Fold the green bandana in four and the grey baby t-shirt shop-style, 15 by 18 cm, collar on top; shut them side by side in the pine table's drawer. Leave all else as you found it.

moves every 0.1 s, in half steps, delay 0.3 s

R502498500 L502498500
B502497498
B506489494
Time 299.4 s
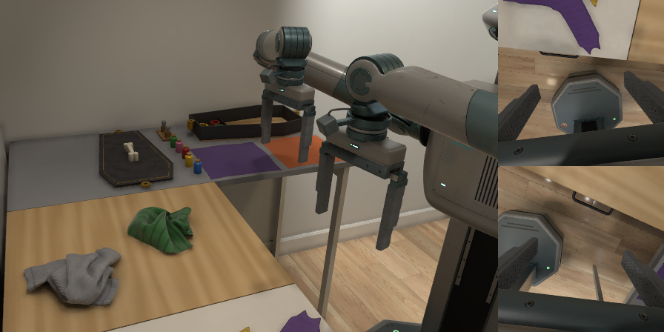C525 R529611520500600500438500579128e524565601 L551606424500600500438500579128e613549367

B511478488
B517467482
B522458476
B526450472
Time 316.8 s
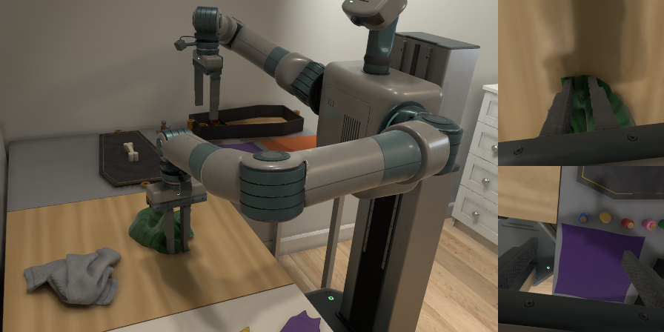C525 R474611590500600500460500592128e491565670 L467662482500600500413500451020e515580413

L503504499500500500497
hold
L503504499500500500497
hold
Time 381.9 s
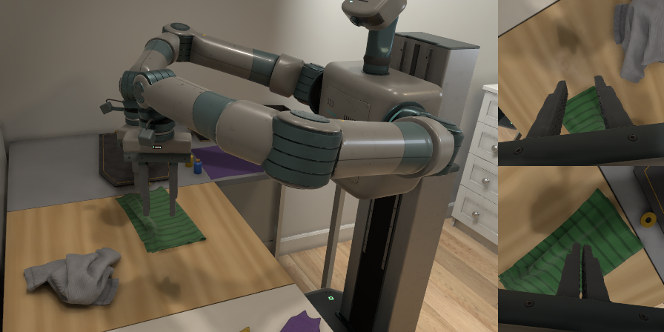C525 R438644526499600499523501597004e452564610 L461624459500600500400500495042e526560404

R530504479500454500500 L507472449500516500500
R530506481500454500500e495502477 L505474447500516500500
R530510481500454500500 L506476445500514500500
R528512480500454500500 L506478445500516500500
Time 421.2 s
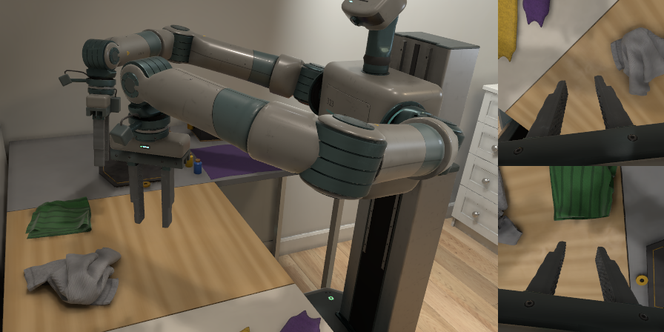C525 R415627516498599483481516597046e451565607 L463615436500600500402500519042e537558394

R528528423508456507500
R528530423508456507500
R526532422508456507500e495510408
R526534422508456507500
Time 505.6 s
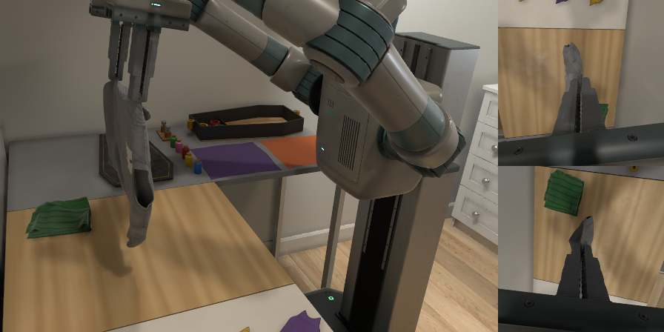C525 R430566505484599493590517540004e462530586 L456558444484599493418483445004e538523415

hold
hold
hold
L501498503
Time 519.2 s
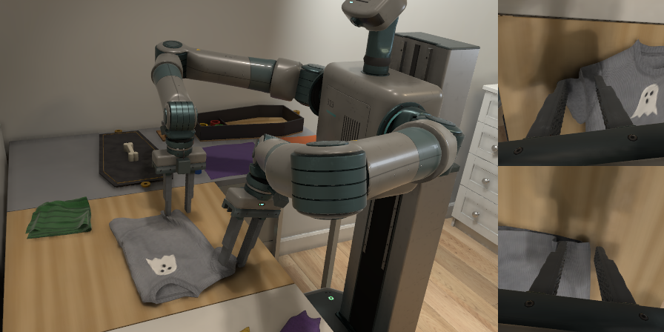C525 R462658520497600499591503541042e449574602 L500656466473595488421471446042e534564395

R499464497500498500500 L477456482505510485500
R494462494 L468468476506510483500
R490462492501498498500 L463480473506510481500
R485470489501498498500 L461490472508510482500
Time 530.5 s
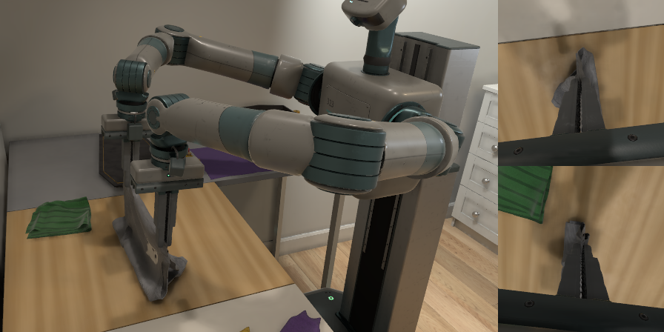C525 R433632505492600496590509543004e449562592 L464631444492600496410491456004e537556395

hold
hold
hold
hold
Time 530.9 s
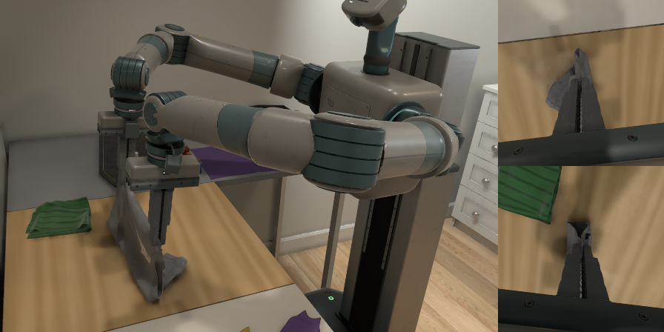C525 R432631504490599496589510544004e450561592 L462631443491599496411490456004e537556395

hold
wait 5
R505496504499500502500 L506496502499500504500
R511494506496500505500 L511492506496500505500
R520490509495500509500 L520490509494500511500
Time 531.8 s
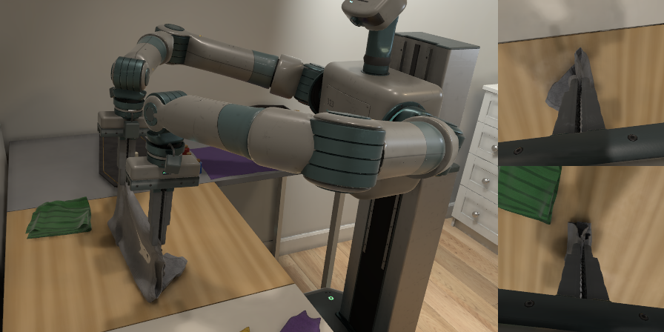C525 R432631504490599496589510544004e450561592 L462631443491599496411490456004e537556395

R528490512494500513500 L527492513493500515500
R531498515493500515500 L531498515492500516500
R531506515493500515500 L532506513492500516500
R532514513493500515500 L529514514493500515500
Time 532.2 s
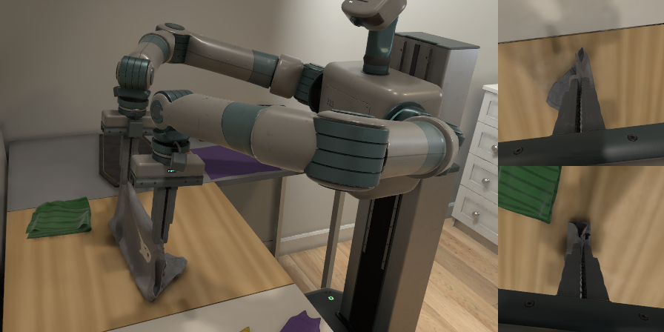C525 R435630506486599493589516543004e450561595 L465630445485599493411483457004e539555394

R530520512493500515500 L528520512496500513500
R528522512496500513500 L528522512496500513500e511504491
R526524511496500513500 L526524511496500513500
R526526511496500513500e500506513 L525526513494500513500
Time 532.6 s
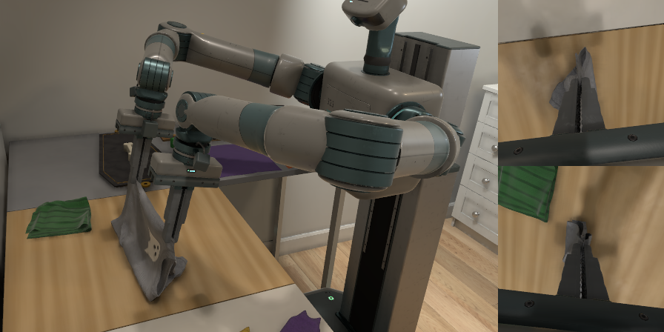C525 R439632508478597490587524543004e450561599 L469632446478597490413476457004e542555392

R523528512494500513500 L524528510494500511500
R523528512494500511500 L523528512494500511500
R522528510494500511500 L522528510496500511500
R522530510494500511500 L522528510496500513500
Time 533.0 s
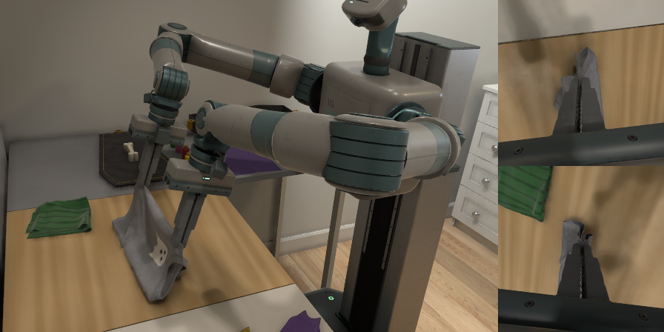C525 R443637509471595487585532542004e450562601 L473637448471595486415468458004e543555391

R522530510494500513500 L522528510496500513500
R522530510494500513500 L524530510494500513500
R522528510496500513500 L522530510494500511500
R522530510496500511500 L522530510494500511500
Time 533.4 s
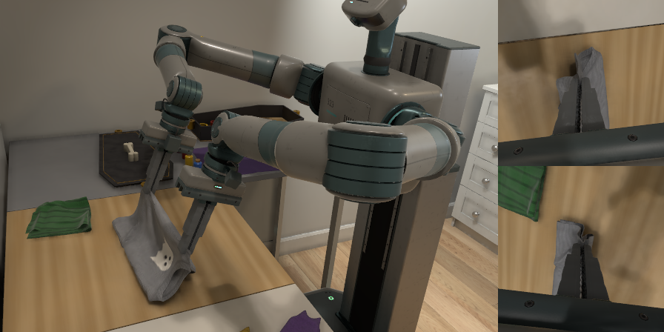C525 R446642511465592484583539541004e450565603 L477641449464592484418461459004e543558390

R522530510496500511500 L520530509494500511500
R521530507494500511500 L522530510494500513500
R520528509494500513500 L520530509496500513500
R520530509494500513500 L520530509496500513500
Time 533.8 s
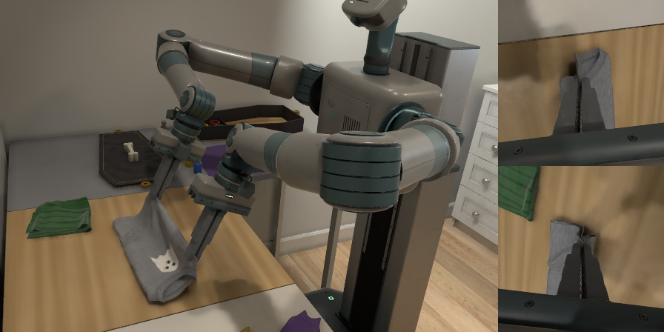C525 R449647512459589482580545539004e450568603 L480647451459589481420455461004e542562390

R520530509494500513500 L520530509496500513500e486530504
R521530507494500513500 L520530511494502513500
R520530509496500513500 L520530509494500513500
R520530509495500515500e494534485 L518530508494500513500
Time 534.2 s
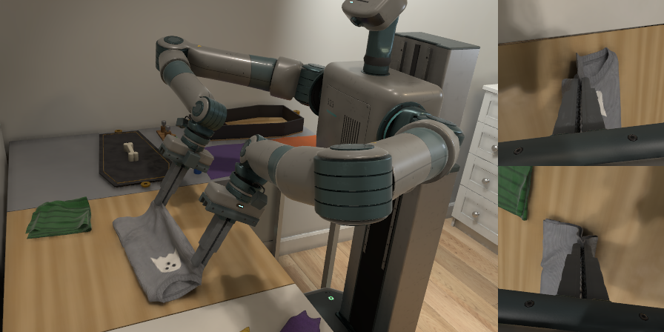C525 R452651513454586479577551538004e449573603 L482651452453586479423449462004e540567390

R518530508495500515500e496534482 L518530508493500515500
R515526505494500513500 L515526507494500513500
R513520504495500509500 L513520506496500511500
hold
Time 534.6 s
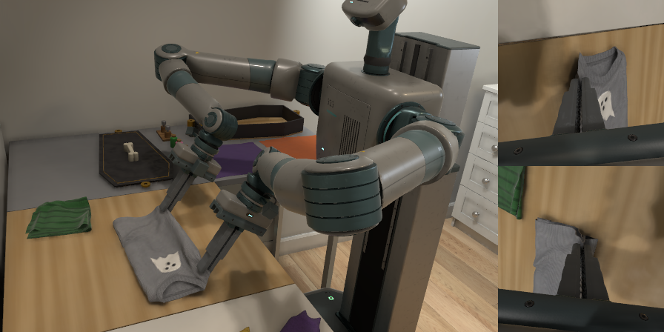C525 R455657515447581476573558536004e448579600 L485657453446581476427441464004e537572391

R506504502499500504500 L506504502499500504500
hold
hold
hold
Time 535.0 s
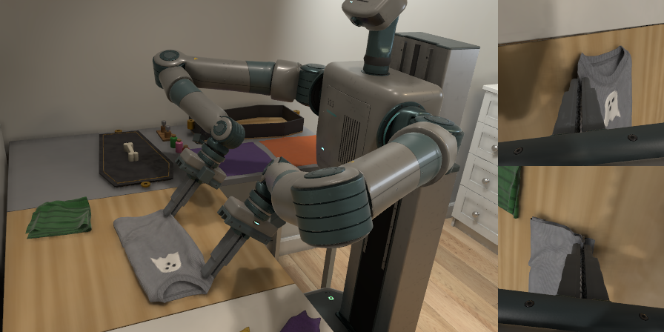C525 R456659515444579475571561535004e448582599 L486659454444579475430438465004e535577392

R502498501500500500517 L502498501500500500516
R501496503 L504496501
R503494503 L504494501
R503496503 L504494501
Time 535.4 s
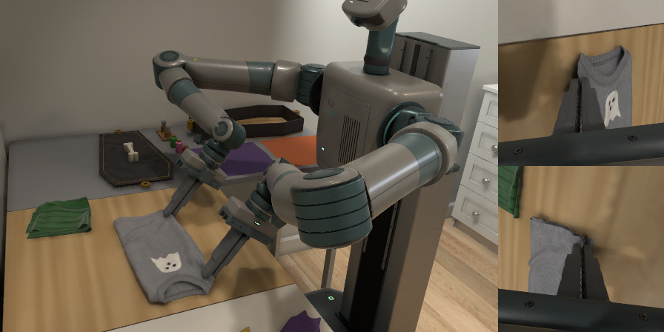C525 R456659515444579475571561535011e448582599 L487659454443579475430438465019e535577392

hold
R502496501 L502496501
hold
hold
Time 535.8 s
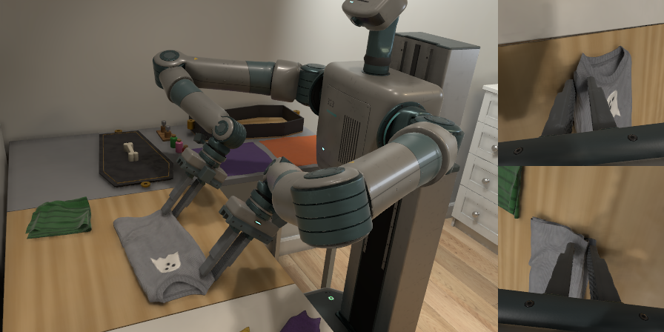C525 R456658515444579475571561535020e448582599 L487658454444579475430438465020e535577392

R509490503503500499500 L508490503501500496500
R515480505504500493500 L513480504503500491500
R521464507509498486500 L520466509506502483500
R518450508513496481500 L528456512508504477500
R511440510516492478500 L529450514508508471500e529426491
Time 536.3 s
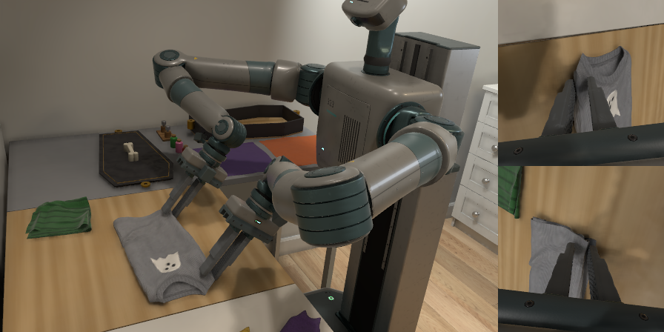C525 R457657516445580476572560536021e448581599 L488656454446580476428440464020e535575392

R502438513518488479500 L531450515508510469500
R495438515518484477500e517430537 L531450515507512467500
R486442516520480477500e518434542 L533452515508514465500
R480448516519474481500 L532454517507520467500
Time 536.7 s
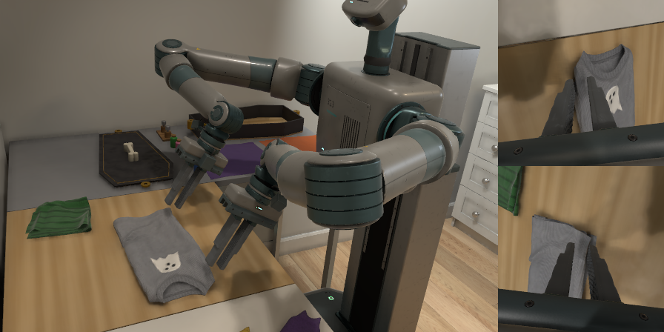C525 R459648518456588481576548544021e449571602 L492649456457589481419453465020e539565391

R471456516518468485500 L534460518506524468500
R463462515516466489500 L532464519505528472500
R455464514516464491500 L533470520505530474500
R449470514516464491500 L532474519504530476500
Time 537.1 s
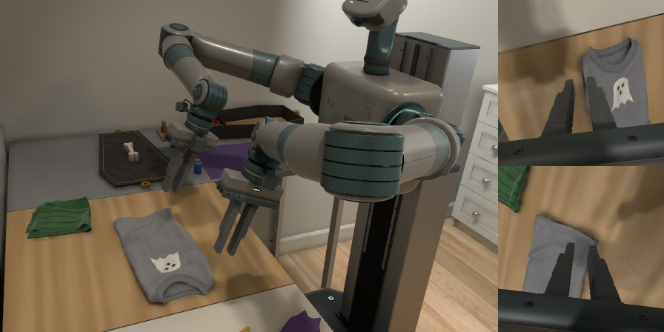C525 R456641520467593485574536557021e452562609 L496643458471595487409468472020e543556390

R442474514516466491500 L532478519503530478500
R440480514515468492500 L532480519503530480500
R439486513513470494500 L530484518502528482500e498488506
R447490512510474495500 L526488515501524485500
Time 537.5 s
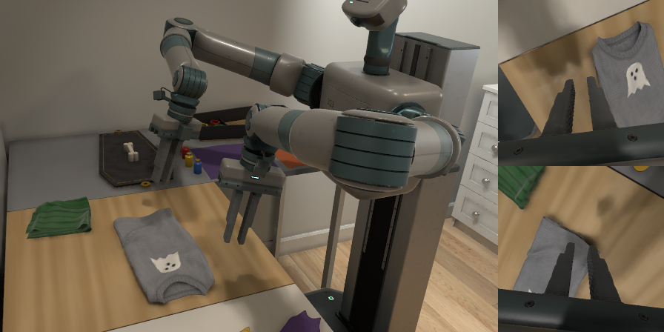C525 R447636522476596488562525575021e454560613 L502639462484598494402483489020e545553390

R457494509508480496500 L521494511502518488500
R475496506505488497500
hold
R497498501502498501500 L504498501
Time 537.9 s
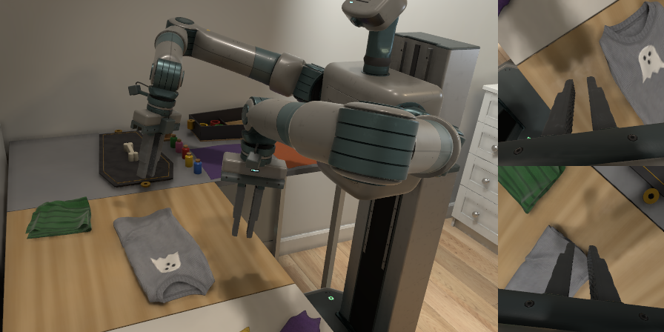C525 R438634524480598491551518584021e454560615 L506637464491600496400491501020e545551391

hold
hold
hold
R487500500502494501536
R468500500504486501500e498498493
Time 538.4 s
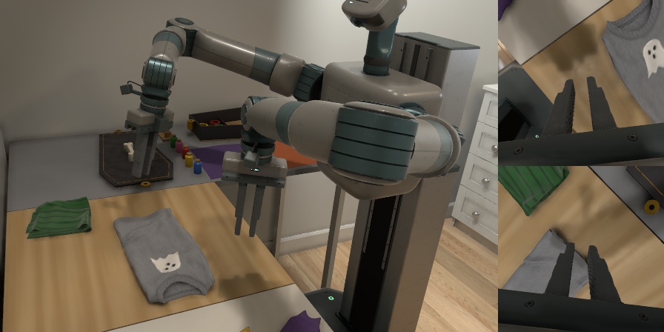C525 R437634524481598491550517585021e454560614 L506637464492600497400492502020e545551391

R442500502506474500500
R423500502506466500500
R411502501508460501500
R407506500508458501500
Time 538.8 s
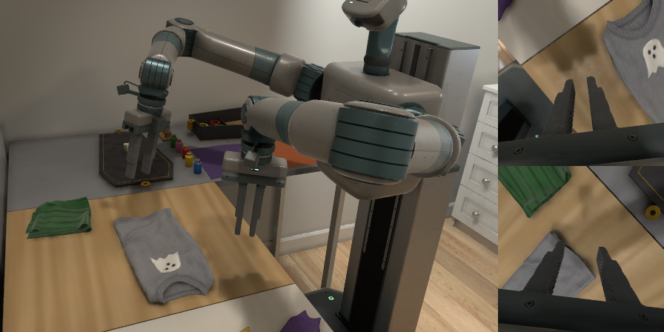C525 R432634524481598492543516589057e454560614 L506637464492600497400492502020e545551391

R408506498508458503500
R410508497508458503500
R413508496509456503500
R413510496509456503500
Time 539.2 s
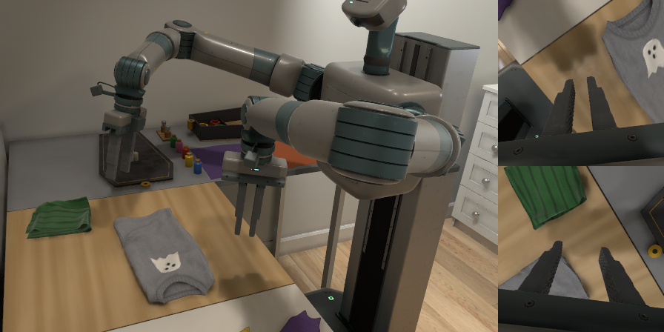C525 R419635524483598492524512596057e452562611 L506637464492600497400492502020e545551391

R416512493508456501500
R418518493508458501500
R418522491508458501500
R421530490508458501500
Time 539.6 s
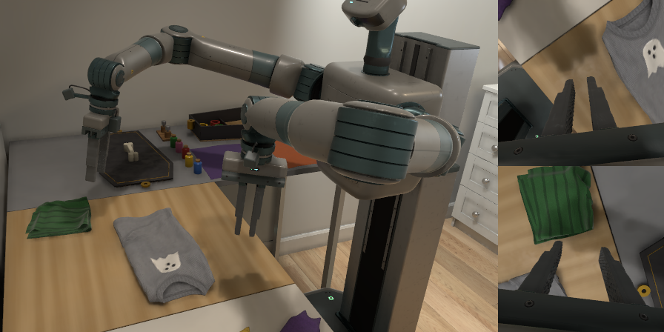C525 R405637523485599493501507600057e450566605 L506637464492600497400492502020e545551391

R424534489508456501500
R428536488506458500500
R438532490506462500500
R453526490504470501500
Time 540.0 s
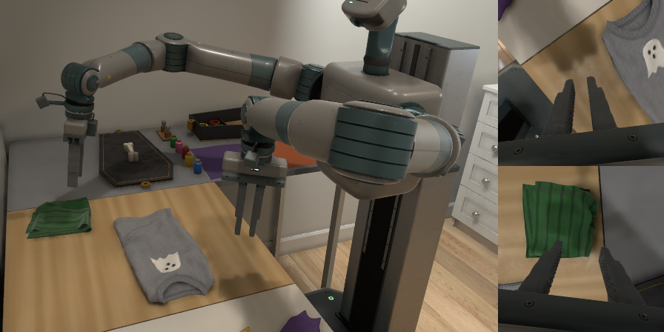C525 R392642522488599494478503597057e448570596 L506637464492600497400492502020e545551391

R470516494
hold
hold
hold
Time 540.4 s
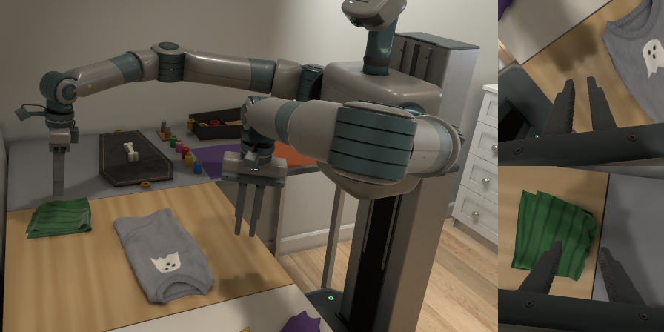C525 R382647520489599495460501592057e447574587 L506637464492600497400492502020e545551391

hold
R502498501500500500490
R504502501500502500500
R508506503501504498500
R509510503
